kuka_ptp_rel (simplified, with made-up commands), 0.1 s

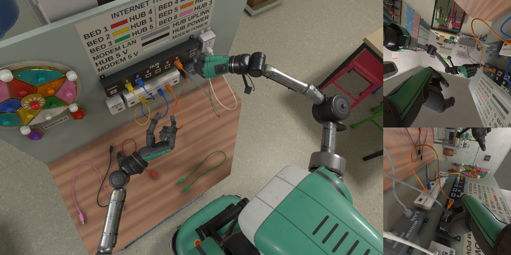R joints 111 53 -79 95 -86 41 115, 666 -138 354, 86 0 -51, 1 100 2, 3, tips 16 34 124, 16 58 125, 7 45 62, -11 43 56, -22 41 51. L joints 75 71 -53 116 -4 35 -27, 514 99 412, 63 -60 49, 49 80 35, 16, tips 15 -25 124, 15 -69 125, 6 -43 74, -10 -40 66, -21 -39 60. Torso joints 191. Base. Camera 237 261 1099, 28 -29 -92, -55 -83 9

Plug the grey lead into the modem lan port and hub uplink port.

R: GRIP(0.0)
L: GRIP(16.4)
